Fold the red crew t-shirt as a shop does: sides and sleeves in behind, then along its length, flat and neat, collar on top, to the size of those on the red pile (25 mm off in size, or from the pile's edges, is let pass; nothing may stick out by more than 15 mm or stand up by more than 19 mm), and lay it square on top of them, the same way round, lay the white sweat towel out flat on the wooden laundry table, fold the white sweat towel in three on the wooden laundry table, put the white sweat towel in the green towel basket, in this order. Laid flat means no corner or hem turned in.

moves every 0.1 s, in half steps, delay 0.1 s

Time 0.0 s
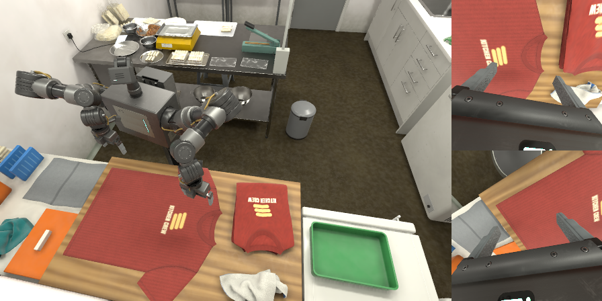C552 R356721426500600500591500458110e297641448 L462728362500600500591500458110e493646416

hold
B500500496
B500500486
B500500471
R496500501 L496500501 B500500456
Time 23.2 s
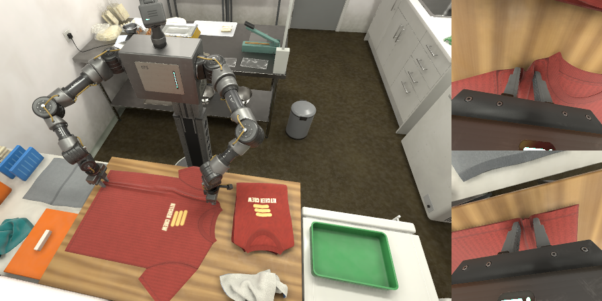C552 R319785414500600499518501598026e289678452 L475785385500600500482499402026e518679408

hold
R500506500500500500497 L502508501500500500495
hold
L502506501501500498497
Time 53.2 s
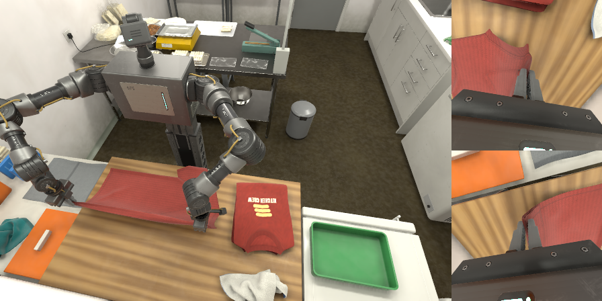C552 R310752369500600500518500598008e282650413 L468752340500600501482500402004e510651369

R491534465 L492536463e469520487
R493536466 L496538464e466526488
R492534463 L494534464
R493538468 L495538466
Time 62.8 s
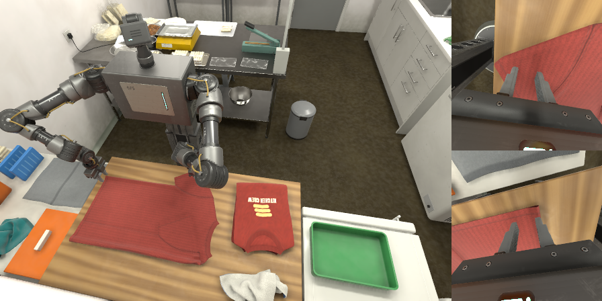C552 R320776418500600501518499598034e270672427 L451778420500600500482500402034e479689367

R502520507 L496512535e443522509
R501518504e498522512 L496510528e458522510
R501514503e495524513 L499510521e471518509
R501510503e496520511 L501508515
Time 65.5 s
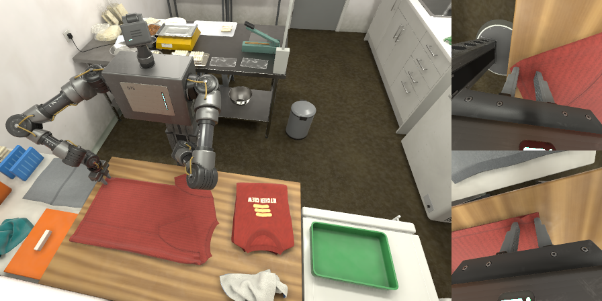C552 R320785419500600500519500598026e270682430 L450785428500600500482500402026e468699371

R499504496500500500496 L500504494500500500496
R498504493 L498504493
R498504493500500500495 L500504494501500498496
R498504493 L498504493
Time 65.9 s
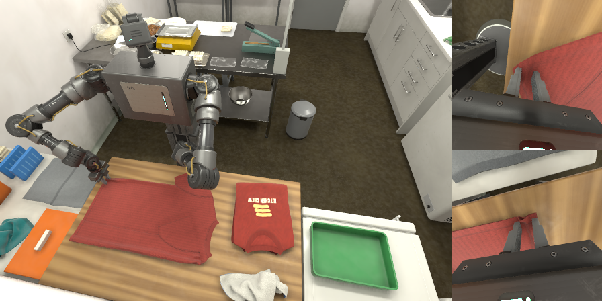C552 R320785418500600500518500598018e270681430 L450785427500600500482500402018e470699370

R498504493500500500496 L498504493500500500495
R498504493 L499504491
R498504493500500500496 L500504494500500500497
L499504491
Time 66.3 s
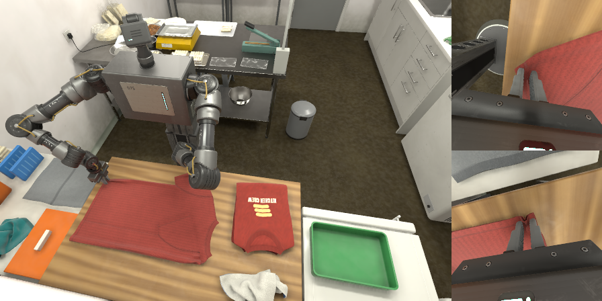C552 R320785417500600500518500598009e270681429 L450785426500600501482501402010e471698370

R498504493500500500497 L498504493500500500497
R498504493 L499504491
R498504493 L500504494500498500495
L500504494
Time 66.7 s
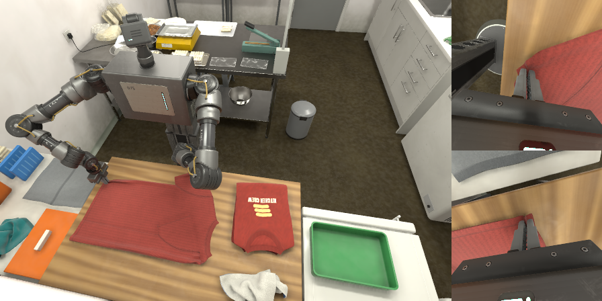C552 R320785417500600500518500598004e270681429 L449785425500600501482501402002e473697370

R498504493 L500504494
R499504496
hold
hold
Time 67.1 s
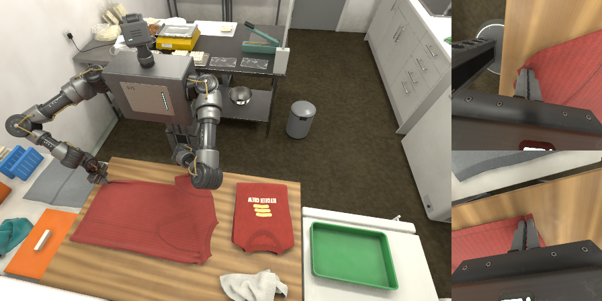C552 R320785416500600500518500598004e270681429 L449785425500600501482501402002e473697369

R501506498
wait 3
R499504497 L499500491498502499500
R498502495 L498494487
R496500492 L498484482498502499500
R497496490 L497474480
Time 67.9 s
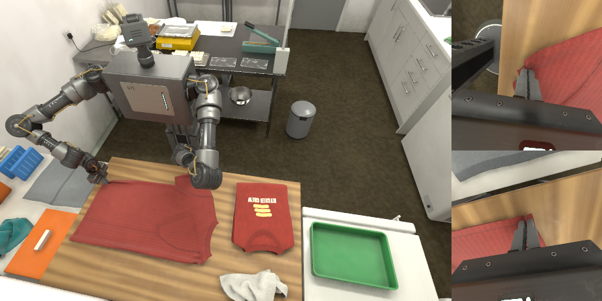C552 R320785416500600500518500598004e270681429 L449785424500600500482500402002e473696369

R497492490 L494466475
R497488490 L494460468
R498484489 L492454463
R498482487 L492452459
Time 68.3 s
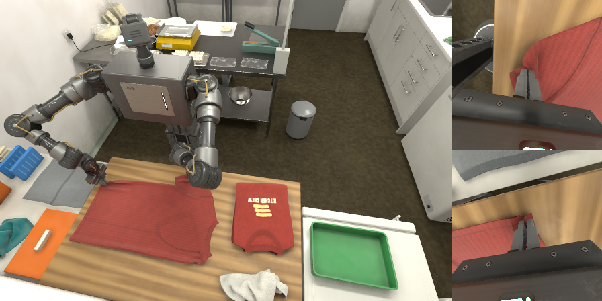C552 R319784414500600500518500598004e270680429 L448779419500600500481500402002e473688366

R497482484 L491452454
R497484484 L492452452
R497484484 L492454452
R497486484 L489456454
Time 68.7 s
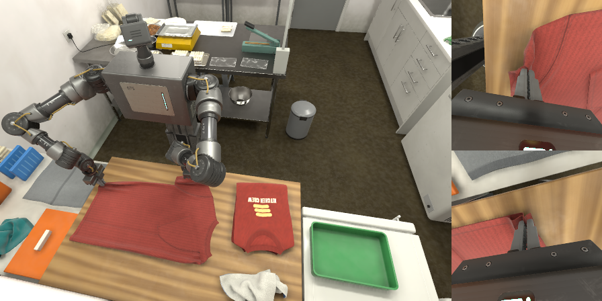C552 R319780411500600500518500598004e270677428 L447769410500600500481500402002e478675363

R497486484 L490458452
R497486484503500499500 L491458450
R498484482 L491458450
R496484482504500499500 L491458448503500499500e526442503
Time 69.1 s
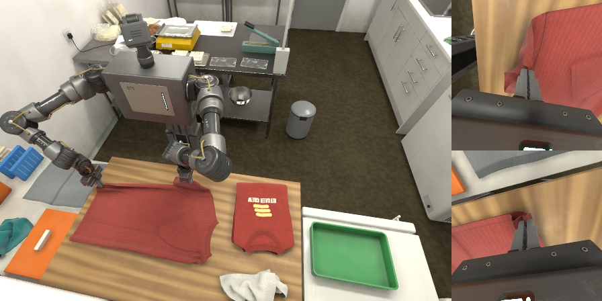C552 R318777408500600500518500598004e270675427 L445760400500600500481500402002e484663362

R496484482507500498500 L490458445504500499500
R496486482509500499500 L490460445504500499500
R496486482509500499500 L490464445507500498500
R498490482511500500500 L488468445507500498500
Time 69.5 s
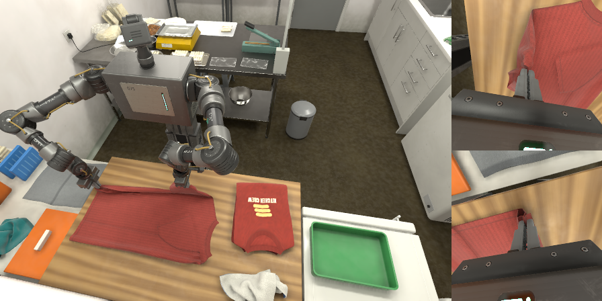C552 R317774404501600505518495598004e271672425 L443752390500600502481502402002e489653363

R496492482511500498500 L490476445507500498500
R496494482511500498500 L488484445504500499500
R495498483510500497500 L490496445504500499500
R497502484509500499500e518494481 L490504445505500498500e490498498
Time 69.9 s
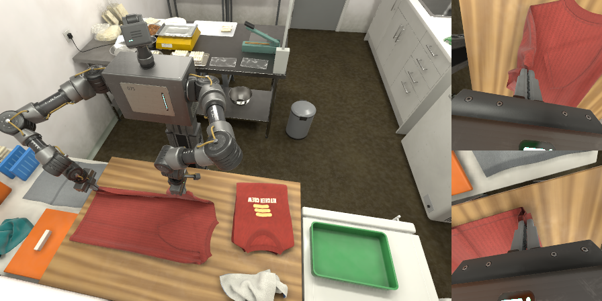C552 R317773400502599512518488598004e274671422 L441747379501600507481507402002e492648364

R497504484511500500500 L491514443507500498500e484504496
R498506482511500498500 L489522443507500498500e479510494
R497508484511500498500 L488528445
R495508483511500498500 L490530445504500499500
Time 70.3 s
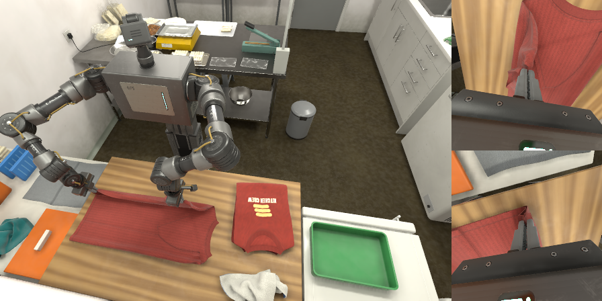C552 R316773397504598519518480596004e277670417 L439749367502599512481512402002e489649364

R497510486511500498500 L489534447506500500500
R497510484510500497500 L489536447507500498500
R499510485509500499500 L491534450505500498500
R497510486509500499500 L492536452505500498500
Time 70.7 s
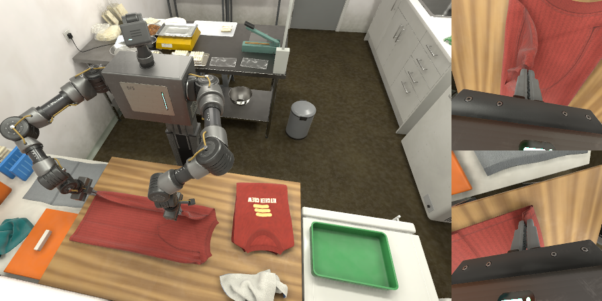C552 R316775394506596527517473595004e282672414 L436755356503599516481516403002e484654362

R498510489509500499500 L491536454
R498510489509500499500 L492538457504500499500
R498512489509500499500 L492538459504500499500
R498514489507500498500 L493542461504500499500
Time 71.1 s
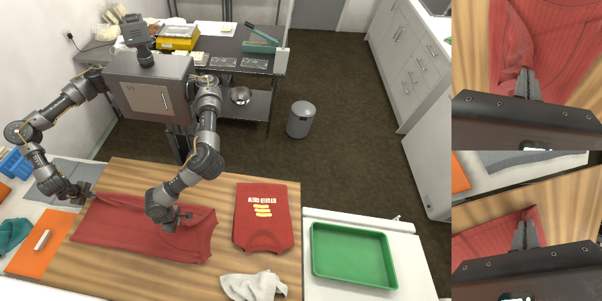C552 R315777391506594533517467593004e286674410 L435763347504598519482520404002e475660362

R498514489507500498500 L491546461503500499500
R498514489507500498500 L493548461503500499500
R497514490506500500500 L493546466503500499500
R498512493506500500500 L496540471503500499500e441560515
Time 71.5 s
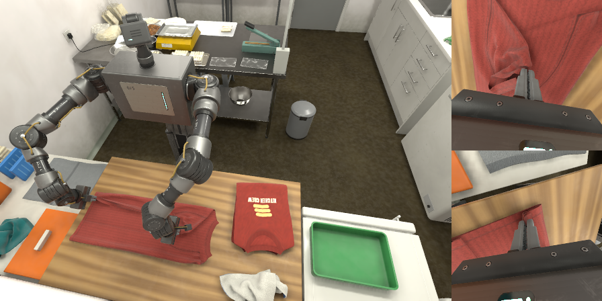C552 R315780389508592538517462591004e291677406 L433772339505597523482523404002e464669363

R498510493 L496536477503500499500e443560522
R500508494503500499500 L497530484e446556521
R499506496503500499500 L498522487e455540518
L499516491500500500500e467528514
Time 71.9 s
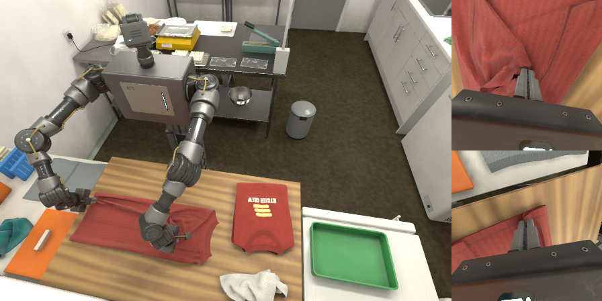C552 R314782387508591541517459590004e296679404 L432779334505597525482525405002e453680367

R500502500 Le480516508
L499502497e491504501
Le496500499
hold
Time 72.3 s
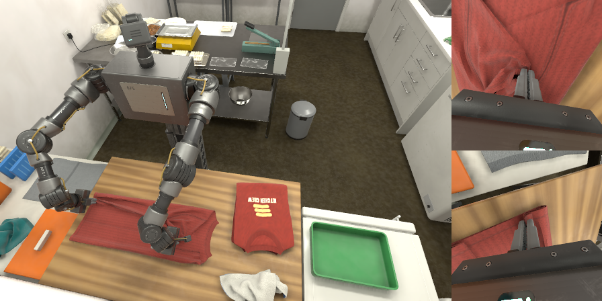C552 R314783387508591541517458589004e297680403 L432781333505597525482525405002e449684369

hold
hold
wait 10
R500500500497498501500 L501500496
R500500500492498504500 L502498490497498501500
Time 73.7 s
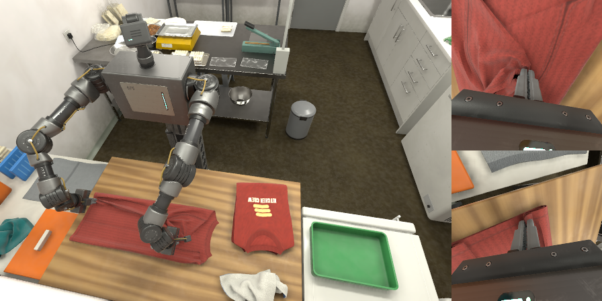C552 R314783387508591541517458589004e297680403 L432781333505597525482525405002e449684369

R501498498488500504500 L500498487493498502500
R501498498489500502500 L500498487491500501500
R500498500489500502500 L500498487493500502500
R499498497489500502508 L501498485493500502510
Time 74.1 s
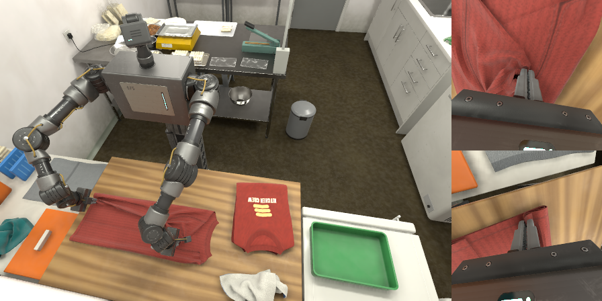C552 R314783387506594535517465592004e293678406 L432781330504598520482521404002e450683368

R498500495487500502500 L499500485491500501500
R498500489487500502520 L497502486491500501522
R498502487484500503500 L498504487493500502500
R499502485484500503506 L498504487492500504506
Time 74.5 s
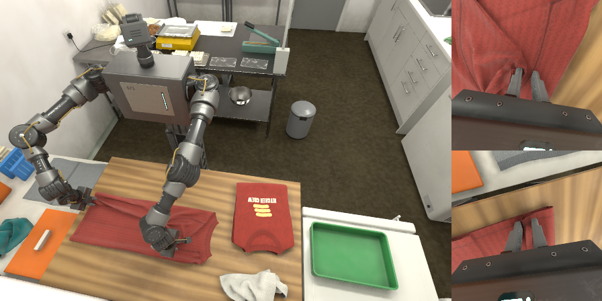C552 R314783385505596526517473595024e289677408 L432781327503599515482515403024e453682367

R498502482486500503500 L498504482490500503500
R496500477489500502500 L496502477489500502500
R495500473489500502500 L494500475489500502500
R494502470487500502503 L495502473489500502503
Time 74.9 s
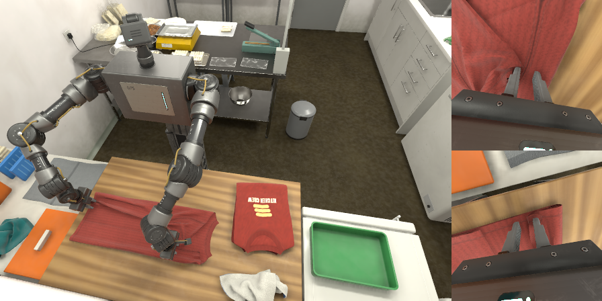C552 R313783381503598517518483597025e287677410 L431782324502600509482509402025e455682367

R495502473487500502500 L495500473489500502500
R495500473489500502500 L496502475487500502500
R495500473489500502500 L496500475487500502500
R496500471489500502500 L495500473489500502503
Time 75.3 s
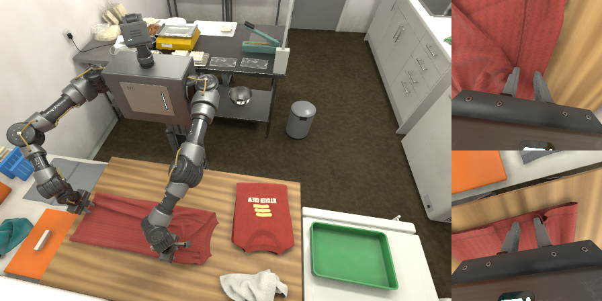C552 R312783375501600509518491598028e286677411 L430782319500600500482500402028e456682366

R495502473489500502500 L495500473489500502500
R494500475489500502505e501494496 L494500476489500502500
R495490483 L498492482
R500478489496500501500 L500482489
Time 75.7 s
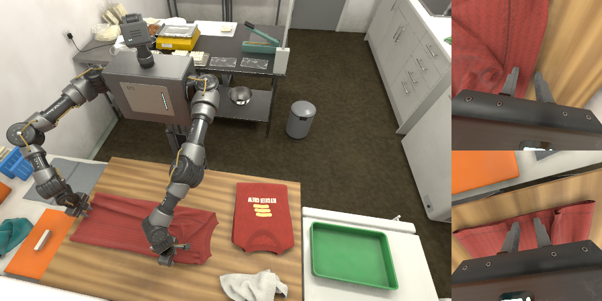C552 R311783370500600501518499598028e286676410 L429782314499600493482493402031e456683366

R501476496 L502478494
R500478500 L502478501499500502504
R500474500 L505474504
R500466500500500500506 L507468505500500500505
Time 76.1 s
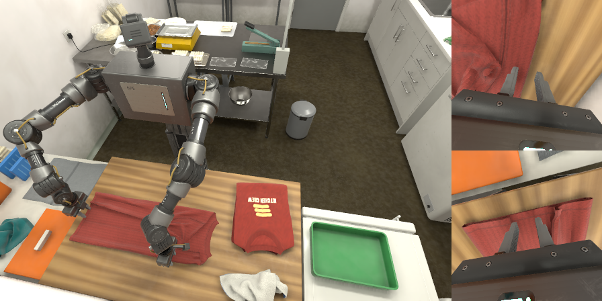C552 R311779369500600500518500598033e285673411 L429778313498600492482492402035e458680365

R500456500 L511458506e528456487
R500448500500500500505 L511452510503500499506
R500440500 L516442514
R500436500500500500508 L519438518503500499508
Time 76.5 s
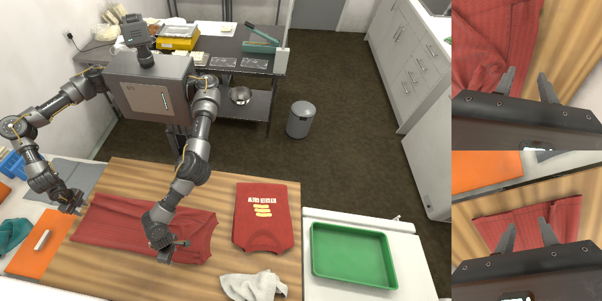C552 R311770369500600500518500598044e283668412 L431769314499600493482493402044e464672363

R502434501 L522436521
R504436501502500501510 L523438523504500499509
R502436501 L528438529
R503438499500500500511e496456505 L530438534504500499512
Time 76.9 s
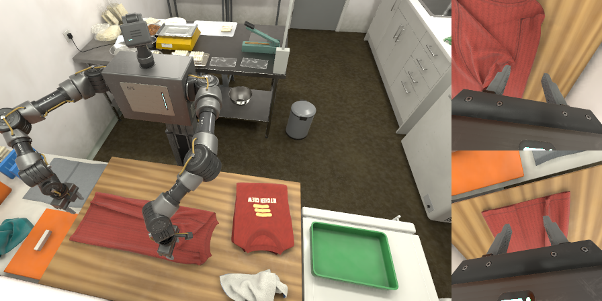C552 R311757369499600500518500598062e281660413 L436757318499600494482494402061e474662362

R503440499 L533438539
R504440499500500500513 L534440542504500499513
R504442499 L536442547504500499500
R506444500500500500511e503456503 L537444550506500500511
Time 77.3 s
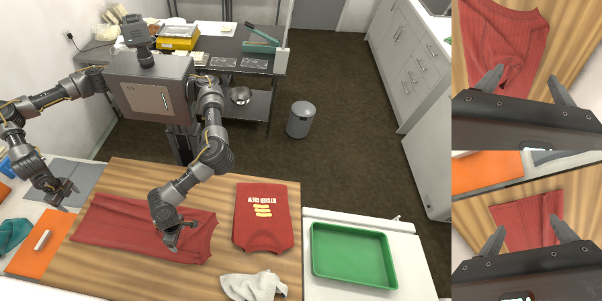C552 R312745369500600500518500598086e280652414 L442745326499600496482496402086e486653363

R504450499e506458502 L538450548
R504456499500500500508e506464502 L535456545504500499508e546462514
R504466499e504474501 L530466541e532458516
R504472499500500500504e506474500 L522470533504500499504e521456514
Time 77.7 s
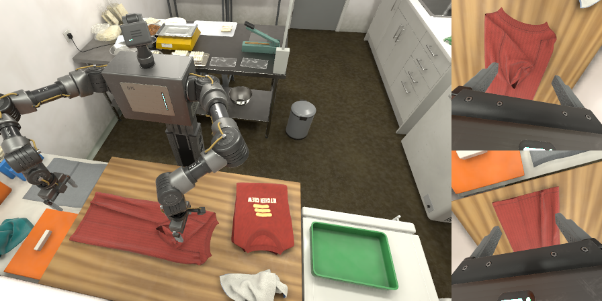C552 R313735369500600500518500598106e281645415 L450735335500600499482499402106e497646366

R502480501 L518478526
R500486500 L513484517503500499500
R501492498 L509492510
hold
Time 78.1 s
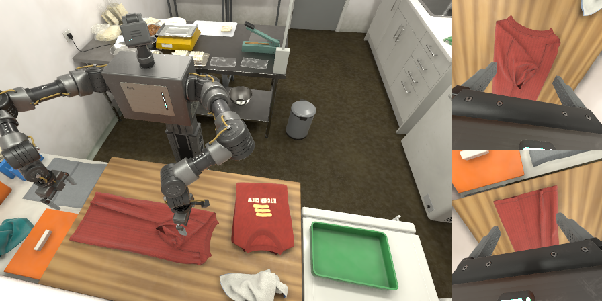C552 R313731369500600500518500598110e281641415 L453731340500600500482500402110e502639368

hold
hold
hold
R499506508501500498492 L492508505500504500492
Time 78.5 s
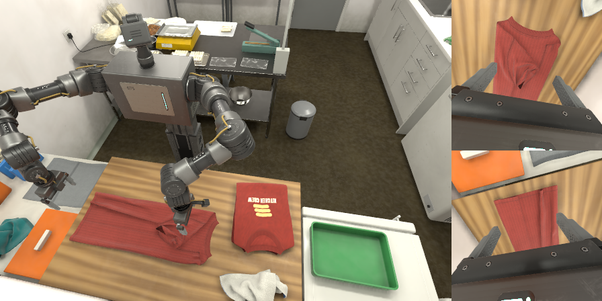C552 R314731369500600500518500598110e281641415 L453731340500600500482501402110e502639368

R501514515501500498476 L481516510499508502476
R503524522 L470526519499514502500
R503530527500500500471 L462530522500516500468
R502538535 L454540528500520500500
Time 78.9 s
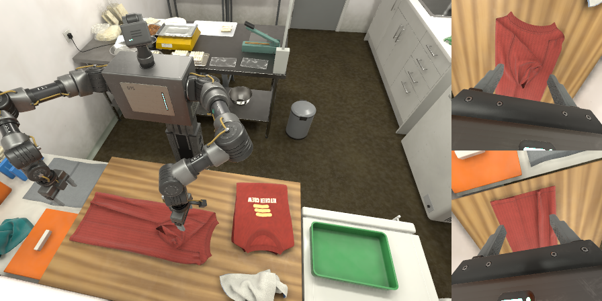C552 R314734372500600500518500598079e280642416 L449735343499600500476500403079e500641367

R502548541500500500467 L446548532500522500466
R505556546 L439556533500526500500
R505562546500500500469 L436560534500528500469
R503564546 L438564535500528500500e439538486
